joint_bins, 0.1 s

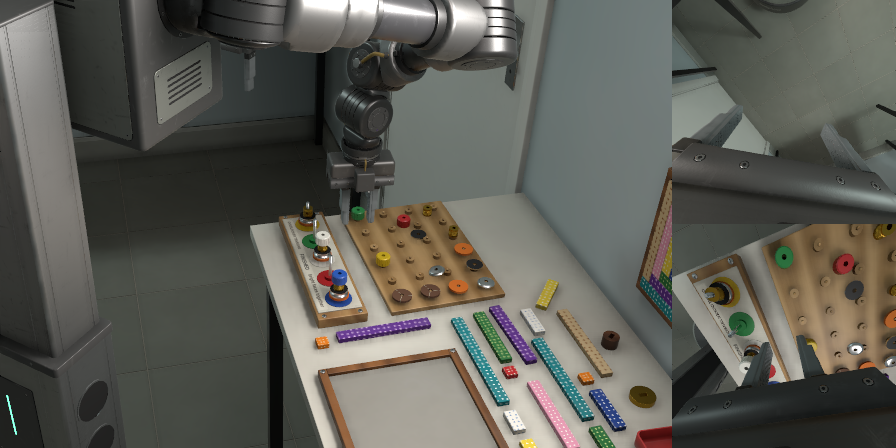R joints 73 33 -116 101 -58 -20 -63, 429 -247 93, 0 0 -100, 62 -78 0, 35. L joints 38 -6 -6 65 -3 -103 11, 633 172 171, 0 0 -100, 0 100 0, 110. Torso joints 888. Camera -801 -832 1010, 73 37 -57, 48 -88 3

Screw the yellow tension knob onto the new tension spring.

127 133 124 125 136 129 100 81 128 128 128 128 128 128 128 255 128
